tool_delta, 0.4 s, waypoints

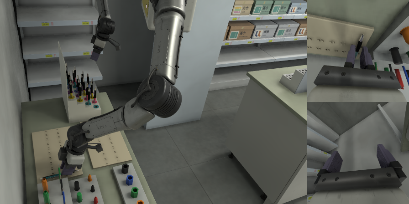R -229 728 1389, -31 95 0, -1 0 -100, 94. L -217 836 670, -32 94 -13, 39 0 -92, 17. Base. Camera 871, 7 59 80, 99 -12 0

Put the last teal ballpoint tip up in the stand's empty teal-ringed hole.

R500500500 L503501508500500500483 B500500500
